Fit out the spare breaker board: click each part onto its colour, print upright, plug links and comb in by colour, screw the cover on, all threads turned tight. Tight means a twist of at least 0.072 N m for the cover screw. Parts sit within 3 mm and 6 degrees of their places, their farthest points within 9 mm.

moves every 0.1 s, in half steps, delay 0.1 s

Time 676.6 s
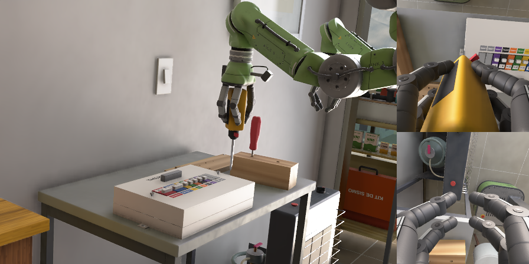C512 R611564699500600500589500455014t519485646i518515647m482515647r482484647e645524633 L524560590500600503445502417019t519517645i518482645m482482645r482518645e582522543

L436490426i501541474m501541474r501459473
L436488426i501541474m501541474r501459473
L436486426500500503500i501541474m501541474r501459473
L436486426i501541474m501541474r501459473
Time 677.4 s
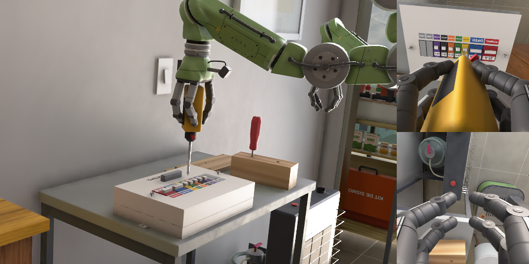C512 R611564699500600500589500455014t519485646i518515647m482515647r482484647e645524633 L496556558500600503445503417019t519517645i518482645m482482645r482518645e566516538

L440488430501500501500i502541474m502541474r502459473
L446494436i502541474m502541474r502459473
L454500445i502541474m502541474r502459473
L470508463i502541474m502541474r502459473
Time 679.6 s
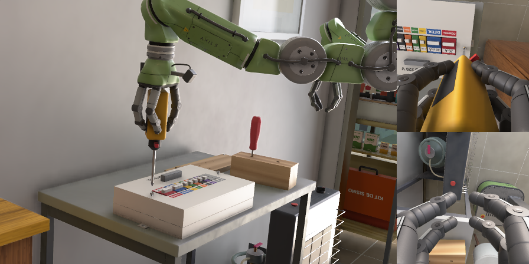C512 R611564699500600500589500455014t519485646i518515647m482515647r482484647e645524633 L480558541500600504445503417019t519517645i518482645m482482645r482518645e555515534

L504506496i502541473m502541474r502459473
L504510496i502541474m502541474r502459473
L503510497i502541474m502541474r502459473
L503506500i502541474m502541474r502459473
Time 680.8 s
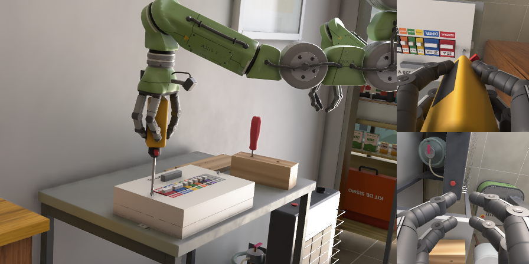C512 R611564699500600500589500455014t519485646i518515647m482515647r482484647e645524633 L480562540499600504445503417019t519517645i518482645m482482645r482518645e556518533

Li502541474m502541475r502458473
Li502541474m502541474r502458473
L501504499i502541474m502541474r502458473
L503506497i502541474m502541474r502458473
L504510499i502541474m502541475r502458473
L504512499i502541474m502541475r502458473
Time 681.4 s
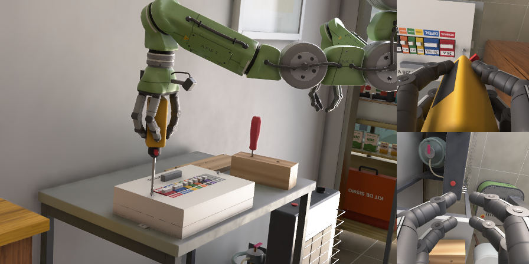C512 R611564699500600500589500455014t519485646i518515647m482515647r482484647e645524633 L480562540499600504445503417019t519517645i518482645m482482645r482518645e555518533

L504514499i502541474m502541474r502458473
Li502541474m502541474r502458473
Lt498473486i502541474m502541474r502458473
Li502541474m502541475r502458473
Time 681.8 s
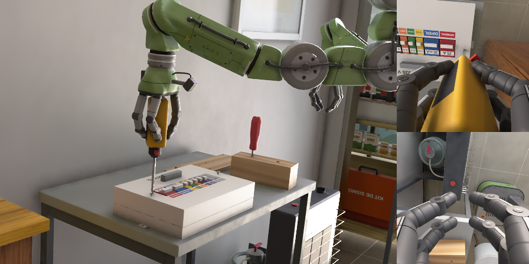C512 R612564699500600500589500455014t519485646i518515647m482515647r482484647e645524633 L481562540499600504445503417019t519517645i518482645m482482645r482518645e556518533

Li502541474m502541475r502458473
Li502541474m502541474r502458473
Li502541474m502541474r502458473
Li502541474m502541474r502458473
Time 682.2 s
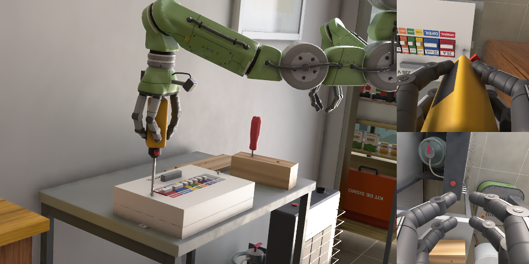C512 R612564699500600500589500455014t519485646i518515647m482515647r482484647e645524633 L480563540499600504445503417019t519517645i518482645m482482645r482518645e556518533

Li502541474m502541474r502458473
Li502541474m502541474r502458473
L503512497i502541474m502541474r502458473
Li502541474m502541474r502458473
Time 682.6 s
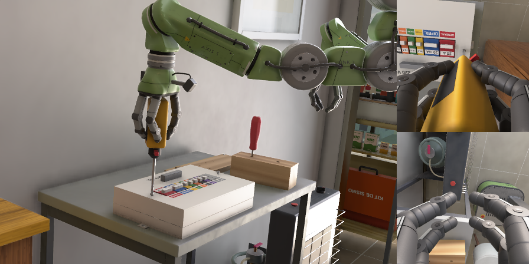C512 R612564699500600500589500455014t519485646i518515647m482515647r482484647e645524633 L480563540499600504445503417019t519517645i518482645m482482645r482518645e556518533

Li502541474m502541474r502458473
Li502541474m502541474r502458473
L503512500i502541474m502541474r502458473
Li502541474m503541474r502458473
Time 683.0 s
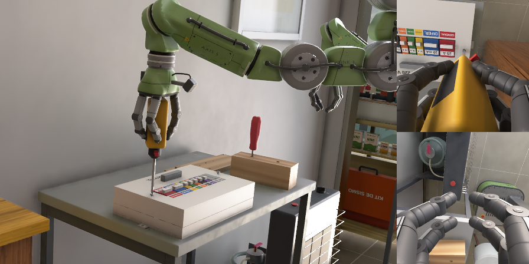C512 R612564699500600500589500455014t519485646i518515647m482515647r482484647e645524633 L480563540499600504445503417019t519517645i518482645m482482645r482518645e556518533

L503512497i502541474m503541474r502458473
L503512497i502541474m503541474r502458473
Li503541474m503541474r502458473
Li503541474m503541474r503458473
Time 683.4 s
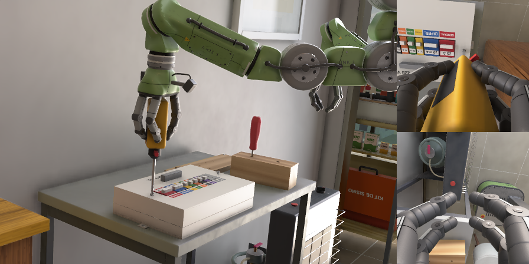C512 R612564699500600500589500455014t519485646i518515647m482515647r482484647e645524633 L480563540499600504445503417019t519517645i518482645m482482645r482518645e556518533

L503512497i503541474m503541474r503458473
Li503541474m503541474r503458473
L504512499i503541474m503541474r503458473
Li503541474m503541474r503458473
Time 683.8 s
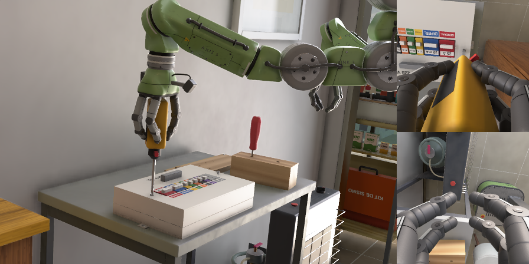C512 R612564699500600500589500455014t519485646i518515647m482515647r482484647e645524633 L480563540499600504445503417019t519517645i518482645m482482645r482518645e556519533

Li503541474m503541474r503458473
L503512497i503541474m503541474r503458473
Li503541474m503541474r503458473
Li503541473m503541474r503458472
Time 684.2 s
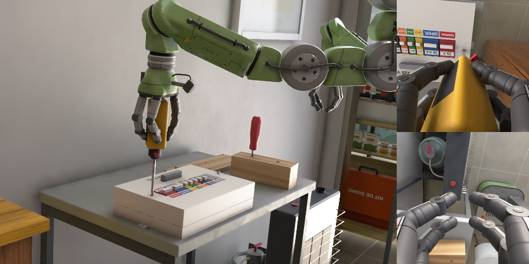C512 R612564699500600500589500455014t519485646i518515647m482515647r482484647e645524633 L481563540499600504445503417019t519517645i518482645m482482645r482518645e556519533

L501512499i503541473m503541474r503458472
Li503541473m503541474r503458472
Li503541474m503541474r503458473
Li503541474m503541475r503458473
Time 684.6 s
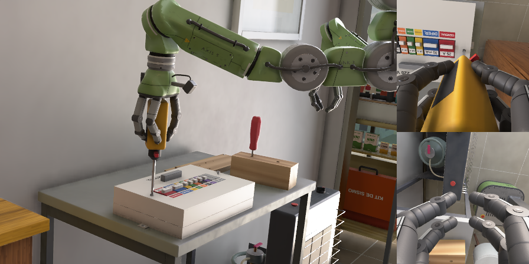C512 R612564699500600500589500455014t519485646i518515647m482515647r482484647e645524633 L480564540499600504445503417019t519517645i518482645m482482645r482518645e556519533

Li503541473m503541474r503458472
Li503541473m503541474r503458472
Li503541474m503541475r503458473
Li503541474m503540475r503458473
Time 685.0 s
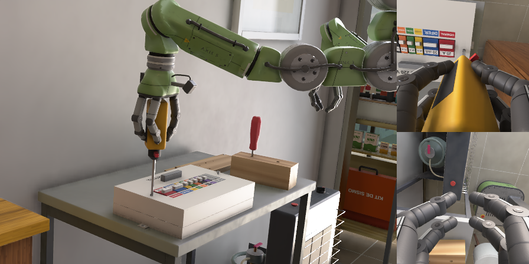C512 R611564699500600500589500455014t519485646i518515647m482515647r482484647e645524633 L480564540499600504446503416019t519517645i518482645m482483645r482518645e556519533

Li503541474m503540475r503458473
L504514499i503541474m503540475r503458473
Li503541474m503540475r503458473
Li503541474m503540475r503458473
Li503541474m503540475r503458473
Li503541474m503540475r503458473
Li503541474m503540475r503458473
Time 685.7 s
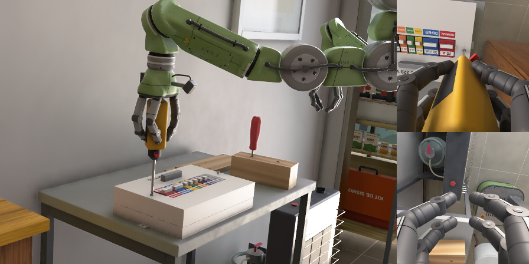C512 R612564699500600500589500455014t519485646i518515647m482515647r482484647e645524633 L480564540499600504446503416019t519517645i518482645m482483645r482518645e556519533

L503510497i503541474m503540475r503458473
L503504497i503541474m503540475r503458473
L501498499i503541473m503541474r503458472
L501492499i503541473m503541474r503458472
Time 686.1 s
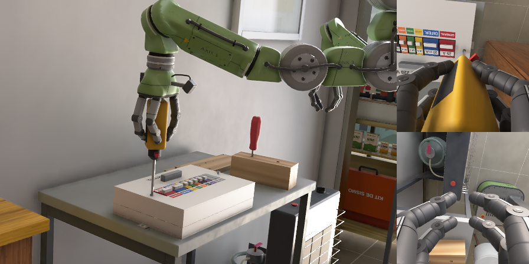C512 R611564699500600500589500455014t519485646i518515647m482515647r482484647e645524633 L480564540500600504446503416019t519517645i518482645m482483645r482518645e555519533

L501490499i503541473m503540474r503458472
Li503541473m503540474r503458472
Li503541473m503541474r503458472
Li503541473m503541474r503458472
Li503541473m503541474r503458472
L503484500i503541473m503541474r503458472
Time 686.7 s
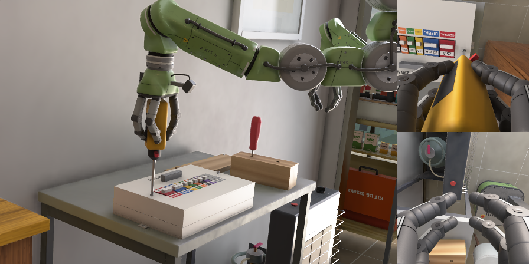C512 R611563699500600500589500455014t519485646i518515647m482515647r482484647e645524633 L480563540500600504446503416019t519517645i518482645m482483645r482518645e556518533

L503470500i503541473m503541474r503458472
L511460509i503541473m503540474r503458472
L524450530t499471484i500541475m500541474r500459474
L547474549
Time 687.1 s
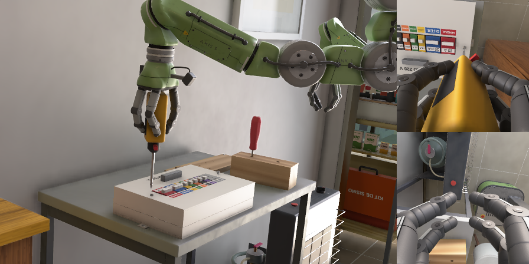C512 R611563698500600500589500455014t519485646i518515647m482515647r482484647e645524633 L482558543499600504445503417019t519517645i518482645m482483645r482518645e557516534

L553488565
L555498574
L557500575
L557500575e536504522
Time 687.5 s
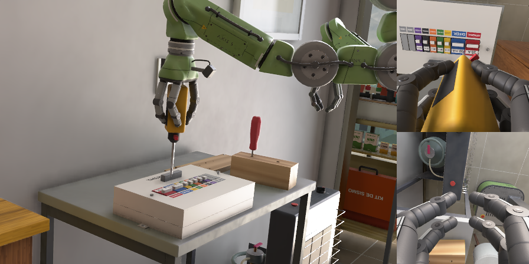C512 R611564699500600500589500455014t519485646i518515647m482515647r482484647e645524633 L493556558499600504445502417019t520517645i518482645m482483645r482518645e565517539

L559498576e531502520
L559498576e529504520
L561498574e524506518
L559498576500498497500e522504518
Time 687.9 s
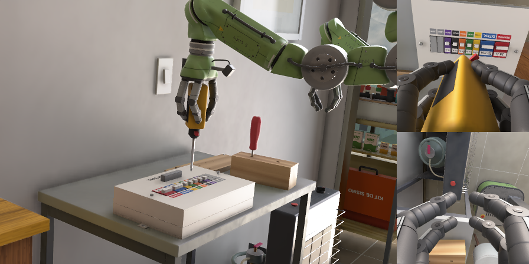C512 R611564699500600500589500455014t519485646i518515647m482515647r482484647e645524633 L505556574499600503445502417019t520517645i518482645m482483645r482518645e572519542

L558498574e519502518
L551496570500500500500
L547498562
L540502548
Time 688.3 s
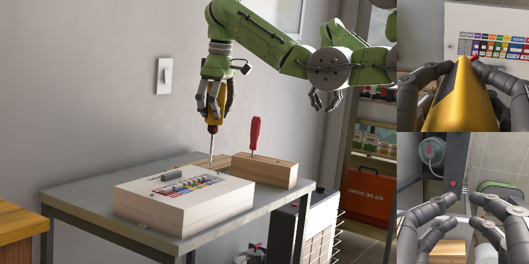C512 R611564699500600500589500455014t519485646i518515647m482515647r482484647e645524633 L516556590499600503445502416019t520517645i518482645m482483645r482518645e576520546

L527504530
L515506514
L505502503
L501498499
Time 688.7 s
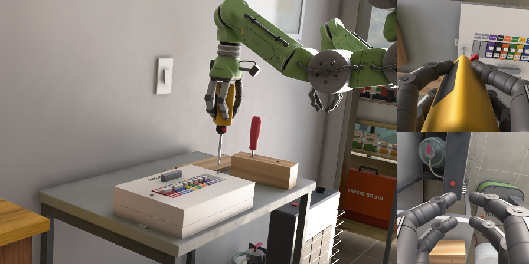C512 R611564699500600500589500455014t519485646i518515647m482515647r482484647e645524633 L520558594500600503445502416019t520517645i518482645m482483645r482518645e577521547

hold
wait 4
L500498497
hold
L502498496
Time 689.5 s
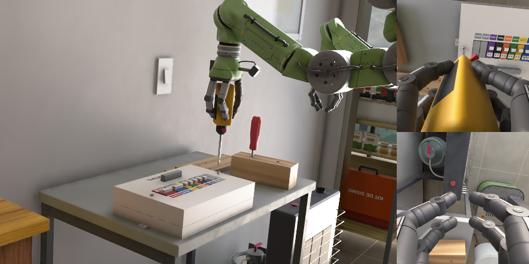C512 R611564699500600500589500455014t519485646i518515647m482515647r482484647e645524633 L520558594500600503445502416019t520517645i518482645m482483645r482518645e577521547

hold
hold
L501504499
L504510499
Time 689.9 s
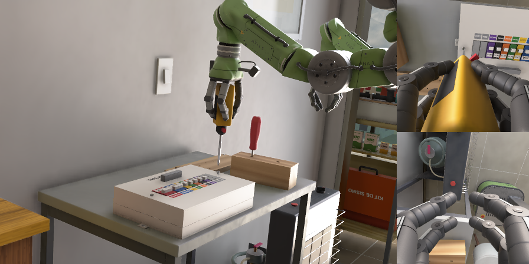C512 R611564699500600500589500455014t519485646i518515647m482515647r482484647e645524633 L520558594500600503445502416019t520517645i518482645m482483645r482518645e577522547

L504512499
L503508497
L501506499
L500504497
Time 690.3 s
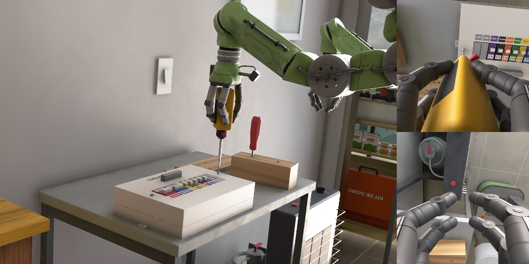C512 R611564699500600500589500455014t519485646i518515647m482515647r482484647e645524633 L520561594500600503445502416019t520517645i518482645m482483645r482518645e578524547

L501502499
L503502497
L501502499
L501504499
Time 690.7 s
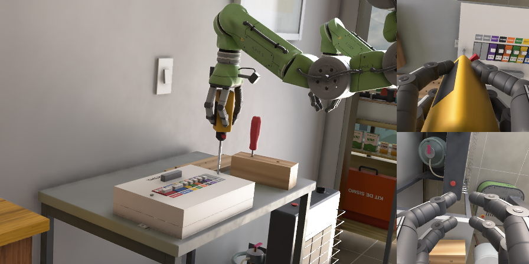C512 R611564699500600500589500455014t519485646i518515647m482515647r482484647e645524633 L520562594500600503445502416019t520517645i518482645m482483645r482518645e578525547

hold
hold
hold
L502506496
L502508496e501502499
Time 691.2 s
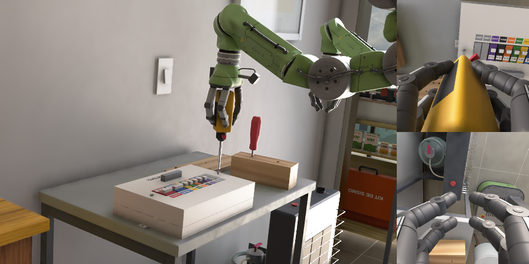C512 R611564699500600500589500455014t519485646i518515647m482515647r482484647e645524633 L520562594500600503445503416018t520517645i518482645m482483645r482518645e578525547

L502510496e501500499
L502512496e501500499
L502514496e501502499
Le501504499
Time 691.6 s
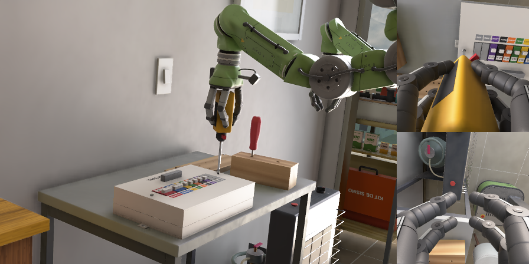C512 R612564699500600500589500455014t519485646i518515647m482515647r482484647e645524633 L520563594500600503445503416018t520516645i518482645m482483645r482518645e578524547

hold
hold
L502512496
hold
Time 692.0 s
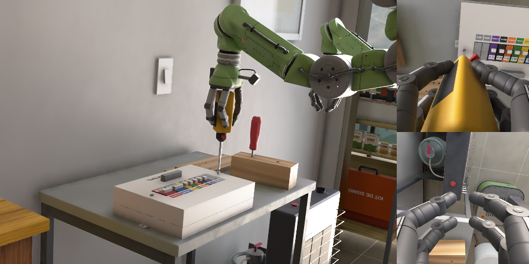C512 R612564699500600500589500455014t519485646i518515647m482515647r482484647e645524633 L520563594500600503445503416018t520516645i518482645m482483645r482518645e578524547

hold
L502512496
Lt498472485i501541474m501541474r501459474
L502512496
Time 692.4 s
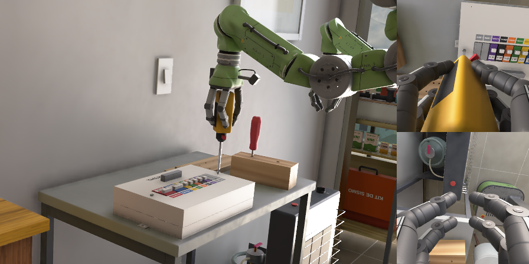C512 R612564699500600500589500455014t519485646i518515647m482515647r482484647e645524633 L520563594500600503445503416018t520516645i518482645m482483645r482518645e578524547

hold
L502512496
hold
hold
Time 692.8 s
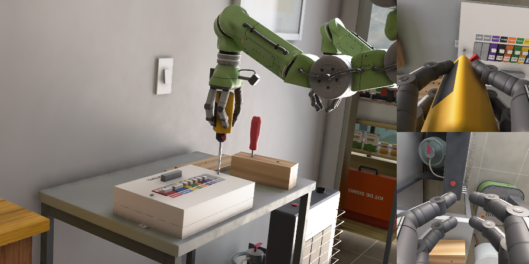C512 R612564699500600500589500455014t519485646i518515647m482515647r482484647e645524633 L520563594500600503445503416018t519517645i518482645m482482645r482518645e578524547

L502512496
hold
hold
hold
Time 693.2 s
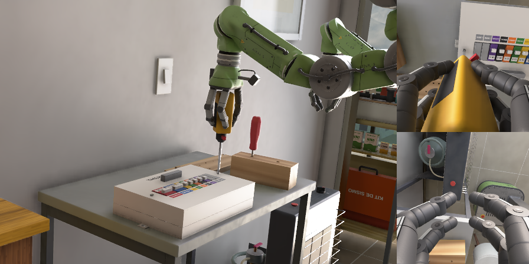C512 R612564699500600500589500455014t519485646i518515647m482515647r482484647e645524633 L520563594500600503445503416019t519517645i518482645m482482645r482518645e578524547

L502512496
hold
hold
hold
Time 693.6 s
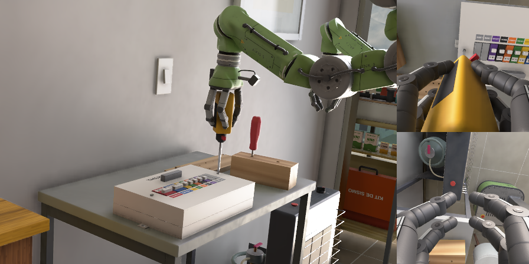C512 R612564699500600500589500455014t519485646i518515647m482515647r482484647e645524633 L520563594500600503445503416019t519517645i518482645m482482645r482518645e578524547

L502512496
hold
hold
hold
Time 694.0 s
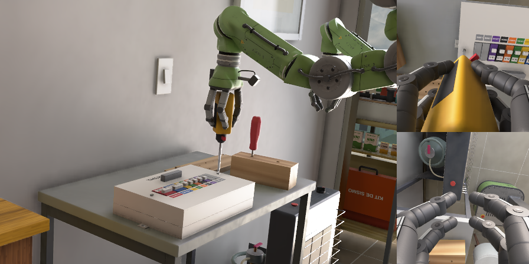C512 R612564699500600500589500455014t519485646i518515647m482515647r482484647e645524633 L520564594500600503445503416019t519517645i518482645m482482645r482518645e578524547

hold
L502512496
hold
hold
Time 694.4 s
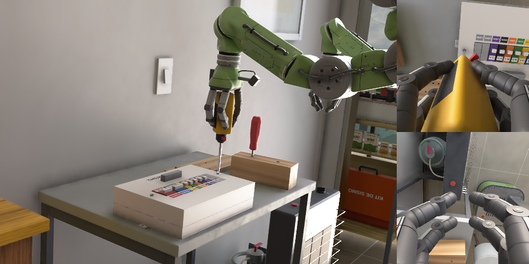C512 R612564699500600500589500455014t519485646i518515647m482515647r482484647e645524633 L520564594499600503446503416018t519516645i518482645m482483645r482518645e578524547

L502512496
hold
hold
hold
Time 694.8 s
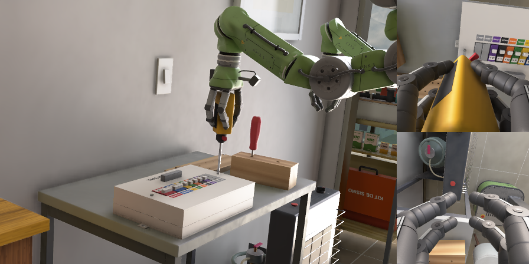C512 R612564699500600500589500455014t519485646i518515647m482515647r482484647e645524634 L520564594499600503447503415018t520516644i518482645m482483645r482518645e578525547

L502514496
hold
Lt498473485i501542473m501540474r501459473
Li501542473m501540474r501459473
Li501542473m501540474r501459473
L500512494i501542474m501540475r501459474
L500506494i501542474m501540475r501459474
L502500496i501542474m501540475r501459474
L502494496i501542473m501540474r501459473
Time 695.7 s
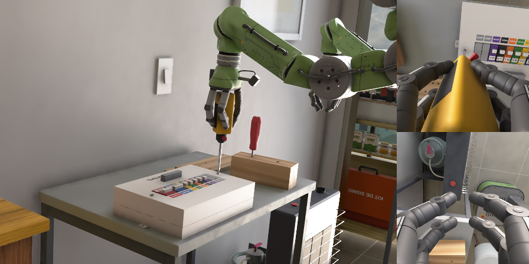C512 R611564699500600500589500455014t519485646i518515647m482515647r482484647e645524633 L520564594500600503446503416018t520516644i518482645m482483645r482518645e578524547

L500490497i501542473m501540474r501459473
Li501542473m501540474r501459473
L502490496i501542473m502540474r501459473
Li502542473m502540474r502459473
